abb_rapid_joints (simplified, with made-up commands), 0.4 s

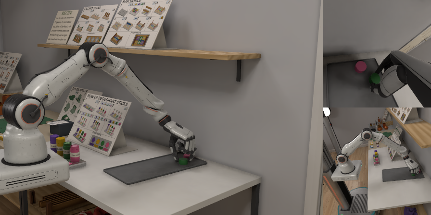R joints -8 51 81 -69 43 88, 799 2 32, 3 -3 -100, 69 -72 4, 21, tips 21 36 176, 21 95 177, 9 62 100, -14 57 89, -30 57 80. Torso joints 517. Base. Camera -337 -1416 626, 57 80 -19, 82 -58 1
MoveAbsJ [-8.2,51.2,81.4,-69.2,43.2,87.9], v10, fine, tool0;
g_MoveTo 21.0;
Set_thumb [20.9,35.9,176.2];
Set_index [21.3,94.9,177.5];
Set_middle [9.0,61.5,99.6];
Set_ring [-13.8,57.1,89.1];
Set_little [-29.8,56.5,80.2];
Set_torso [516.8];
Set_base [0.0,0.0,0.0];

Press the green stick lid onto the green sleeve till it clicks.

MoveAbsJ [-13.5,42.2,93.8,-72.3,45.0,95.3], v200, fine, tool0;
g_MoveTo 5.9;
Set_thumb [23.3,55.7,171.3];
Set_index [23.6,76.8,172.5];
Set_middle [9.0,61.6,94.0];
Set_ring [-13.7,58.1,83.6];
Set_little [-29.7,57.9,75.9];
